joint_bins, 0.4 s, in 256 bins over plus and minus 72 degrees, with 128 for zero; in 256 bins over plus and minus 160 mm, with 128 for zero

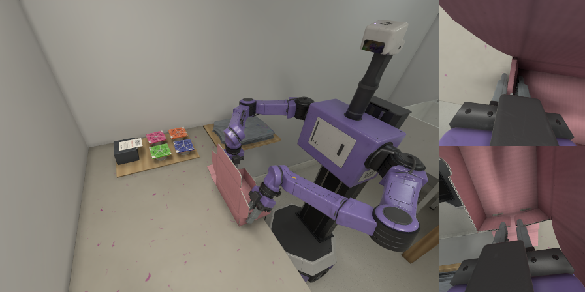R joints 83 38 101 94 -55 -119 6, 527 -142 891, 1 0 -100, 100 0 1, 23. L joints 92 32 78 108 -100 -93 109, 559 89 856, 57 10 -81, 1 -99 -12, 21. Torso joints 673. Base. Camera 864 459 1562, -33 -72 -61, -92 39 3

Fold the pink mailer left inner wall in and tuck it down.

128 128 128 128 128 128 128 65 128 128 128 128 128 129 128 22 128 128 128 128
